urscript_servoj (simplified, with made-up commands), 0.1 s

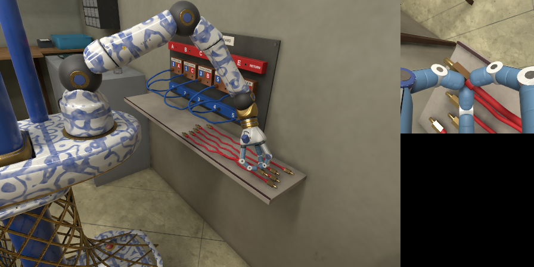R joints 18 57 -9 89 -46 37 -73, 497 -347 835, -12 -54 -83, 0 84 -54, 10, tips 0 -12 129, 13 5 132, -12 6 133. Torso joints 576. Base. Camera -92 -741 1314, 56 69 -46, 79 -61 4
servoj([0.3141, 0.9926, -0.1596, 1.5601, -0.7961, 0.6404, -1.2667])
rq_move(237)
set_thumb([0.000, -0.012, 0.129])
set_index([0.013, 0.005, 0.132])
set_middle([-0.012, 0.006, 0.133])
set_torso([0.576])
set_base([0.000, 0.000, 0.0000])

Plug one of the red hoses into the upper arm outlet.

servoj([0.2509, 0.9003, -0.2204, 1.6384, -0.8430, 0.6430, -1.2131])
rq_move(255)
set_thumb([0.000, -0.012, 0.130])
set_index([0.001, 0.002, 0.124])
set_middle([0.001, 0.002, 0.124])
set_base([0.000, 0.000, 0.0001])
